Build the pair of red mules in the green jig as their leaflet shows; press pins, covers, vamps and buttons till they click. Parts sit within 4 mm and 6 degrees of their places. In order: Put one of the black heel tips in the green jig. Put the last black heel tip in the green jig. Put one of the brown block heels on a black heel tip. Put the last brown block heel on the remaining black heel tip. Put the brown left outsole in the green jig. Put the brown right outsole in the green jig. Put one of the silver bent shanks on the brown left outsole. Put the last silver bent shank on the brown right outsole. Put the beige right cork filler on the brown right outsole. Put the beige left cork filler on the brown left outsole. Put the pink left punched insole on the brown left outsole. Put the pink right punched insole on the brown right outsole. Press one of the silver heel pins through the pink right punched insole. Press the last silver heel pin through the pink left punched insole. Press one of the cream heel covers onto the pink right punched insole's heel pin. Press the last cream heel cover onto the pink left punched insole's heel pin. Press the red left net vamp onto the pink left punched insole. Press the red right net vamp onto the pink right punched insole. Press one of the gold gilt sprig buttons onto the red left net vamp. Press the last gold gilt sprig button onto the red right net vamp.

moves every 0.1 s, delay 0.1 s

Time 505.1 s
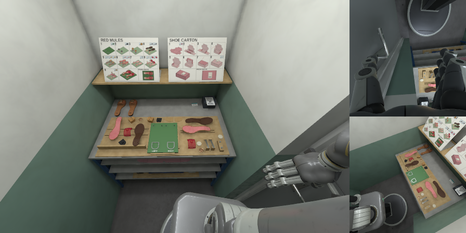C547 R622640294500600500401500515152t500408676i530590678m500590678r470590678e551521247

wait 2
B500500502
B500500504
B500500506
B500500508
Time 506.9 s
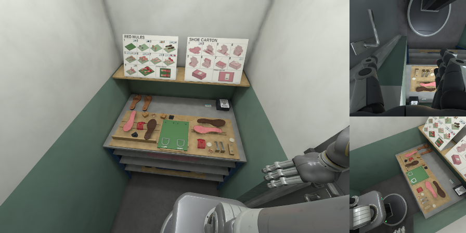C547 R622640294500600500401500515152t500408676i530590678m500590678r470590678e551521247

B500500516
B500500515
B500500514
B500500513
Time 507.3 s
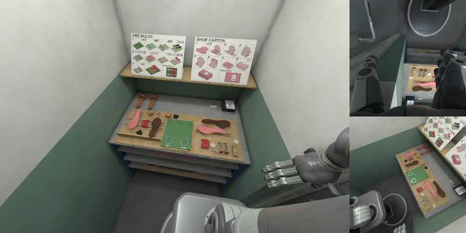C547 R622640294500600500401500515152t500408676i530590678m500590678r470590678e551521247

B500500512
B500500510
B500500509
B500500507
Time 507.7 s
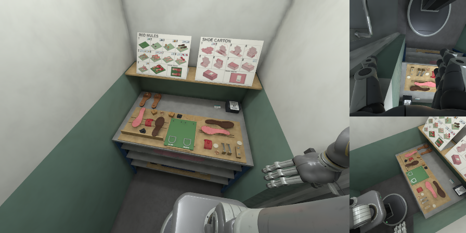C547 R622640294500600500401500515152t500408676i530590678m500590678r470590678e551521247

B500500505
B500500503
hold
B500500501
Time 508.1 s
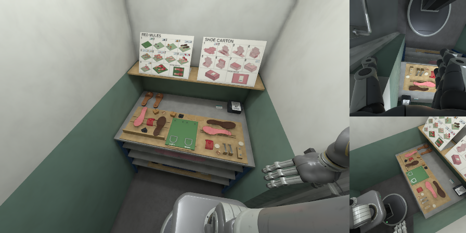C547 R622640294500600500401500515152t500408676i530590678m500590678r470590678e551521247

B500500502
B500500504
B500500505
B500500506
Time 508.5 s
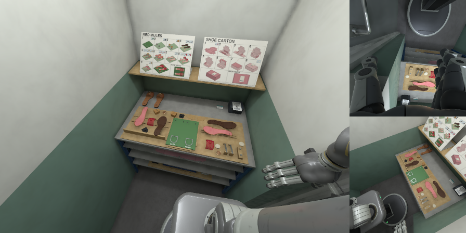C547 R622640294500600500401500515152t500408676i530590678m500590678r470590678e551521247

B500500507
B500500508
B500500508
B500500508
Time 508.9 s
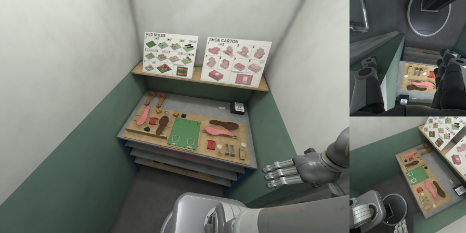C547 R622640294500600500401500515152t500408676i530590678m500590678r470590678e551521247

B500500507
B500500506
B500500505
B500500504
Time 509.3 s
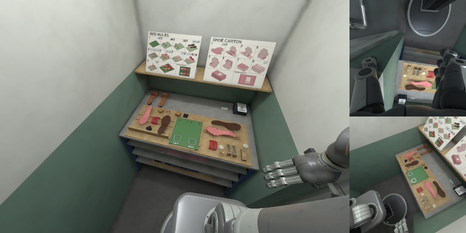C547 R622640294500600500401500515152t500408676i530590678m500590678r470590678e551521247

hold
hold
hold
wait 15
R492500502
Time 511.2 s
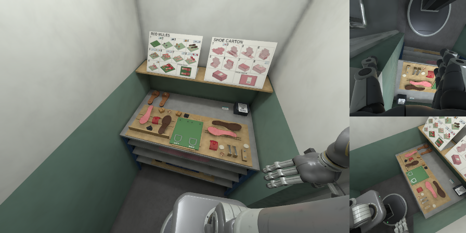C547 R622640294500600500401500515152t500408676i530590678m500590678r470590678e551521247

R483500504
R471500507
R462500510
R457500513
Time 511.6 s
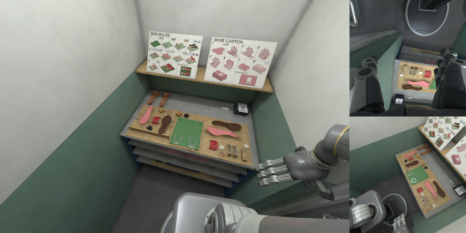C547 R612640297500600500401500515152t500408676i530590678m500590678r470590678e549522240

R456501516
R460503525e495500502
R467506536
R476508544
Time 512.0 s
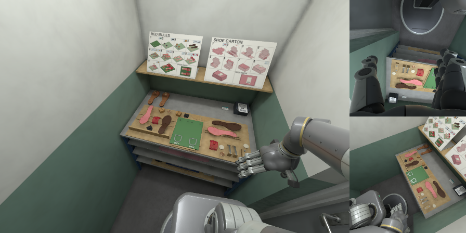C547 R593641308501600500401501515152t500408676i530590678m500590678r470590678e547522237

R486509546
R493508541
R496507534
R497505525
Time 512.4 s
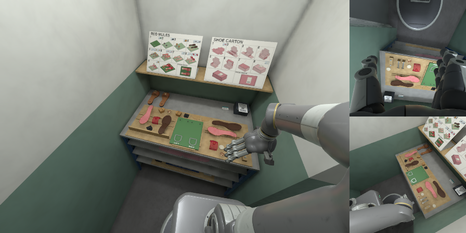C547 R588645324500600499401501515152t500408676i530590678m500590678r470590678e549521250

R498503516
R500501508
R501500503
R501500501
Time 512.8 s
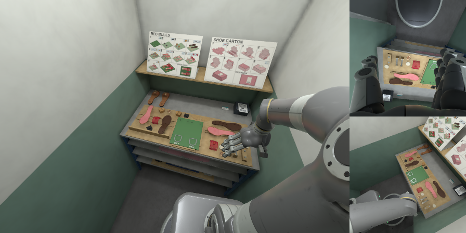C547 R587646330500600500401500515152t500408676i530590678m500590678r470590678e549521258

hold
hold
B500500504
B500500512
B500500524
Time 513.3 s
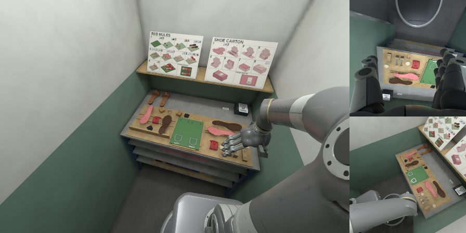C547 R587646331500600500401500515152t500408676i530590678m500590678r470590678e549521258

R499500500 B500500536
B500500546
B500500554
B500500561
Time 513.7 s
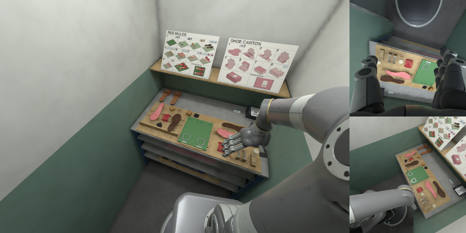C547 R587646331500600500401500515152t500408676i530590678m500590678r470590678e549521258

R499500500 B500500567
B500500572
B500500575
B500500577
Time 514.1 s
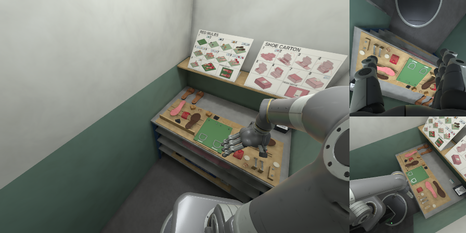C547 R587646331500600500401500515152t500408676i530590678m500590678r470590678e549521258

B500500576
B500500574
B500500569
B500500564
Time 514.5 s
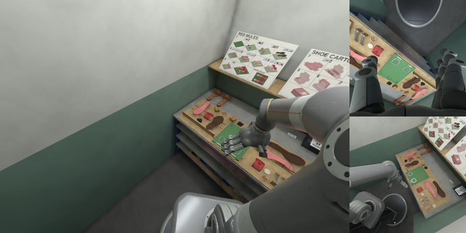C547 R587646331500600500401500515152t500408676i530590678m500590678r470590678e549521258

B500500557
B500500549
B500500540
R501500500 B500500529
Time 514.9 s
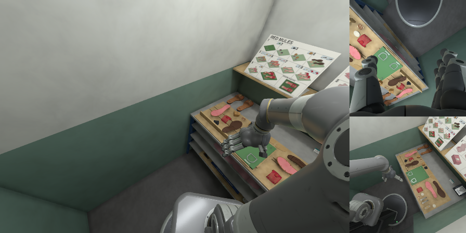C547 R587646331500600500401500515152t500408676i530590678m500590678r470590678e549521258

B500500518
R501500500
B507500501
B520500499
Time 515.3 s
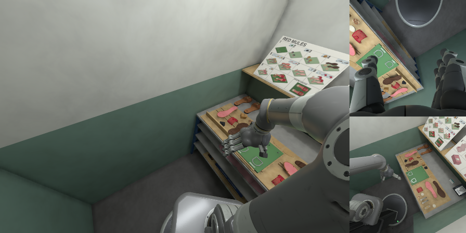C547 R587646331500600500401500515152t500408676i530590678m500590678r470590678e549521259

B533500499
B544500499
B552500500
B558500500
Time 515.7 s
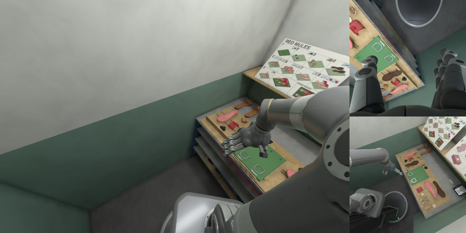C547 R587646331500600500401500515152t500408676i530590678m500590678r470590678e549521259

B560500500
B559500500
B555500500
B547500500
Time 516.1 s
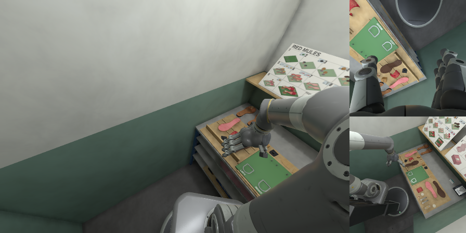C547 R587646330500600500401500515152t500408676i530590678m500590678r470590678e549521258

B537500500
B524500500
B511500499
B502500495
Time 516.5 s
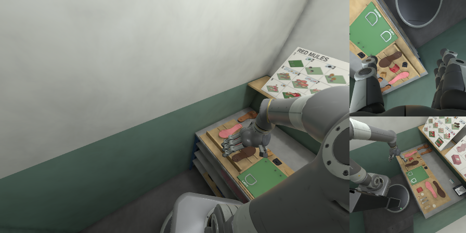C547 R587646330500600500401500515152t500408676i530590678m500590678r470590678e549521258

B499500486
B499500474
R501500500 B500500462
B500500453
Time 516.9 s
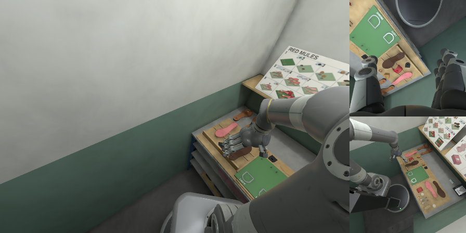C547 R587646330500600500401500515152t500408676i530590678m500590678r470590678e549521258

R501500499 B500500444
B500500437
B500500431
B500500427
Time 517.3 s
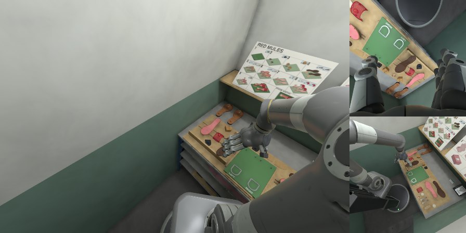C547 R587646330500600500401500515152t500408676i530590678m500590678r470590678e549521258

R501500500 B500500424
B500500424
R500500500 B500500425
B500500429
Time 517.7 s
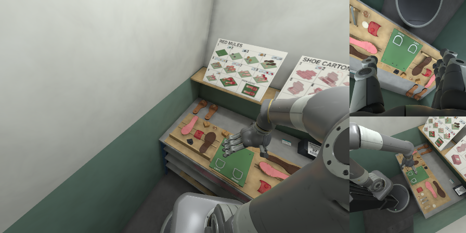C547 R587646330500600500401500515152t500408676i530590678m500590678r470590678e549521258

B500500433
B500500440
B500500448
B500500458
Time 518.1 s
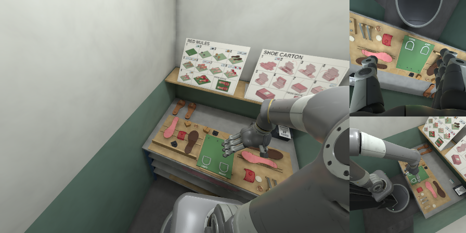C547 R587646330500600500401500515152t500408676i530590678m500590678r470590678e549521258

R499500500 B500500468
B500500479
B500500491
R499500501
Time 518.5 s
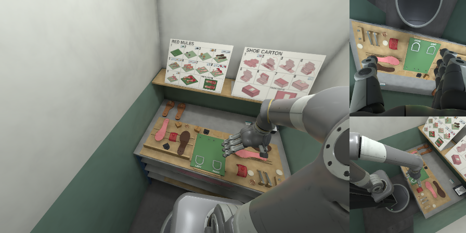C547 R587646330500600500401500515152t500408676i530590678m500590678r470590678e549521258

hold
hold
hold
R499490500t500506500i500494500m500494500r500494500
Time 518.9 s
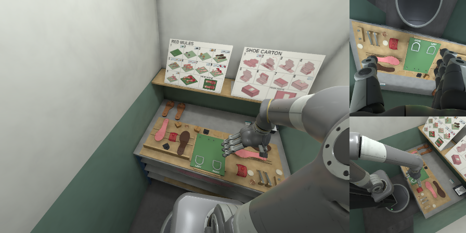C547 R587646331500600500401500515152t500408676i530590678m500590678r470590678e549521258

R496482502500501500500t500512500i500488500m500488500r500488500
R481486509500505500500t500511500i500489500m500489500r500489500
R465496518500509500500t500509499i500490499m500490499r500490499
R454509524500511500500t500507499i500490499m500490499r500490499
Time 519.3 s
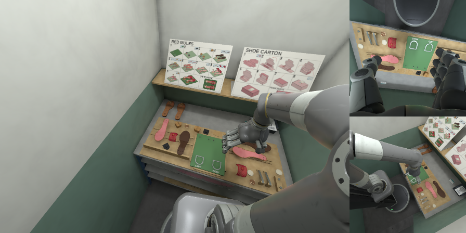C547 R579641335500600500402500522133t500420676i530576678m500576678r470576678e548521256

R451519525500512500500t500506500i500489500m500489500r500489500
R450523524500513501500t500507500i500488500m500488500r500488500
R450523525500513501500t500507500i500488500m500488500r500488500
R450523525500512501500t500508499i500488500m500488500r500488500
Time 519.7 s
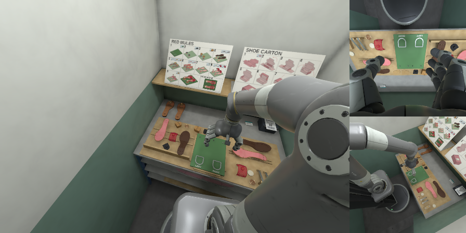C547 R560648344501600500408501539113t500427676i530563678m500563678r470563678e547521264

R450523525501512501500t500509499i500488500m500488500r500488500
R449523525501513501500t500509500i500488500m500488500r500488500
R449523526501513501500t500510500i500488500m500488500r500488500
R450523526501512500500t500511500i500488500m500488500r500488500
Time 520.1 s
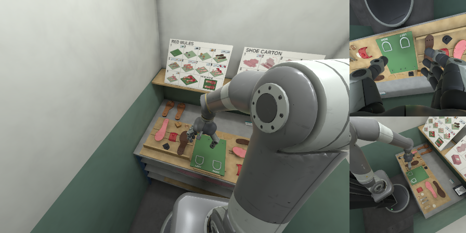C547 R534660357500600499419501558086t500438676i530547678m500547678r470547678e540525284

R450523525501512500500t500511500i500488500m500488500r500488500
R450523525501512501500t500511500i500488500m500488500r500488500
R450523526501512501500t500512500i500489500m500489500r500489500
R450523526501513501500t500512500i500495500m500495500r500495500e469521529
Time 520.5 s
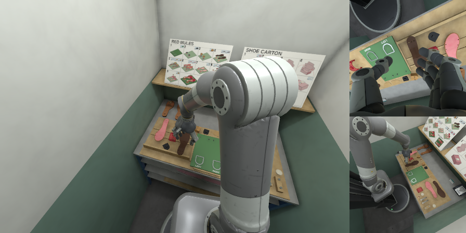C547 R512670368501600499431501572058t500451676i530532678m500532678r470532678e529533299

R450524525501513501500t500512500i500496500m500496500r500496500e467524526
R452527524501512501500t500512500
R457532523501511501500t500512500i500498500m500498500r500498500
R468541518501508501500t500506498i500495499m500495499r500495499
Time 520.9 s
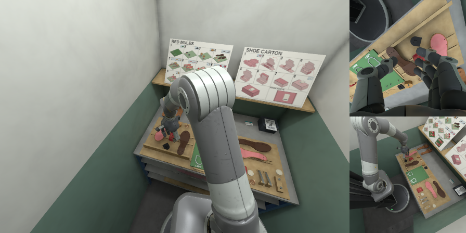C547 R491682379500600499446501584041t500465676i530529678m500529678r470529678e515545311

R480548511501505500500t500503500i500499500m500499500r500499500
R492545505t500505499i500498500m500498500r500498500
R499538502t500513497i500495499m500495499r500495499
R501527501t500501500i500500499m500500499r500500499
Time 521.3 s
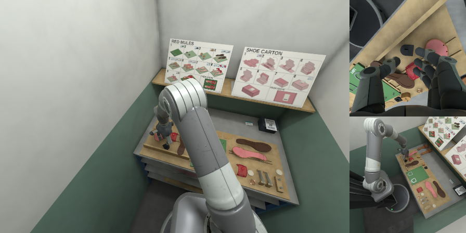C547 R485701381501600499450501586030t500472675i530525678m500525678r470525678e507558321

R501517500501500501500t500498501i500503500m500503500r500503500
R501508500i500504501m500504501r500504501
hold
hold
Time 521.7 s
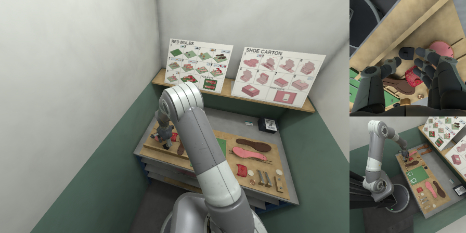C547 R485706381500600500450500586034t500471676i530528678m500528678r470528678e507560323

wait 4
R501500500
hold
hold
hold
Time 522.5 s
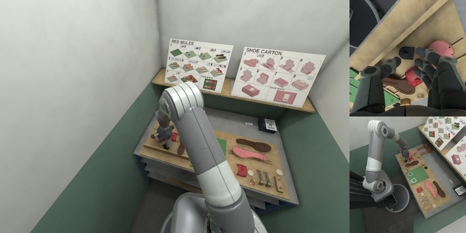C547 R486706381500600500450500586034t500470676i530528678m500528678r470528678e507560323

R501507499500501500500t500498500i500502500m500502500r500502500
R502514498500502500500
R503517499500502500500i500501500m500501500r500501500
R502517499
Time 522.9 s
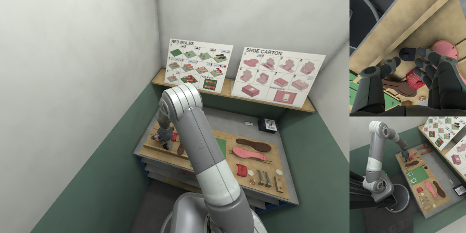C547 R486710381500600500451500587037t500469676i530529678m500529678r470529678e507562324

R501514499
R500510500
R500505500
hold
